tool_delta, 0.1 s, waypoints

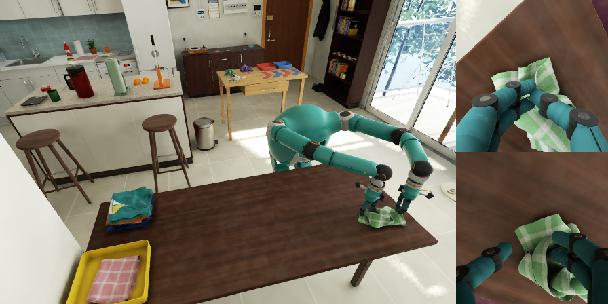R 618 896 748, 0 100 0, 77 0 63, 46, tips 0 -32 145, 12 31 147, -12 31 146. L 776 896 741, -7 99 -11, -50 -13 -86, 0, tips 0 6 146, 12 -3 147, -12 -3 147. Base. Camera 959, -3 58 82, 100 5 0

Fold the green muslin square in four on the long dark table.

R502500514500500490493t500506499i500496499m500496499 L500500501t500485493i500513494m500512494 B500499500
